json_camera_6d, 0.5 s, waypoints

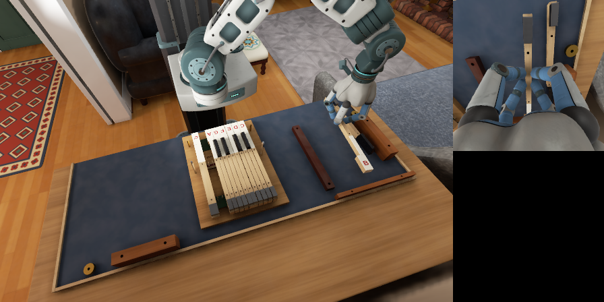R 377 -112 711, 7 56 83, 80 46 -37, 17, tips 0 -18 156, 17 0 157, 0 18 156, -17 0 156. Base. Camera 621, -6 -56 -83
{"arm": {"position": [0.377, -0.112, 0.711], "rotation": [0.592, -0.690, 0.416, 0.803, 0.464, -0.374], "gripper": 0.017, "thumb": [0.000, -0.018, 0.156], "index": [0.017, 0.000, 0.157], "middle": [0.000, 0.018, 0.156], "ring": [-0.017, 0.000, 0.156]}, "base": [0.000, 0.000, 0.000]}

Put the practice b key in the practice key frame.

{"arm": {"position": [0.279, -0.087, 0.659], "rotation": [0.970, -0.230, 0.079, 0.235, 0.802, -0.550], "gripper": 0.002, "thumb": [0.000, 0.000, 0.147], "index": [-0.010, 0.000, 0.139], "middle": [0.000, -0.009, 0.140], "ring": [0.009, 0.000, 0.140]}, "base": [0.000, 0.000, -0.001]}
